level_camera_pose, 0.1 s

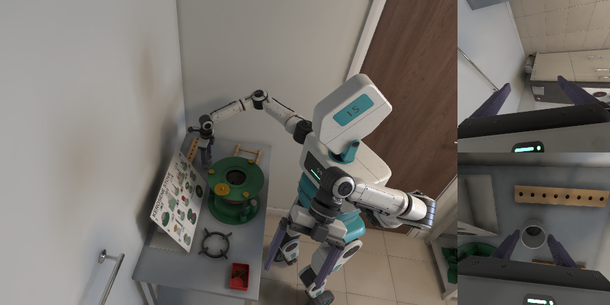R -77 1315 1253, 0 100 0, 29 0 96, 76. L 192 780 348, -31 83 -47, 95 24 -20, 128. Base. Camera 1398, 3 71 70, 100 -4 0
R481829563500600500529500596076 L548695337469583453595524480128 B500500500

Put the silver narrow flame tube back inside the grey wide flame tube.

R481829563500600500529500596053
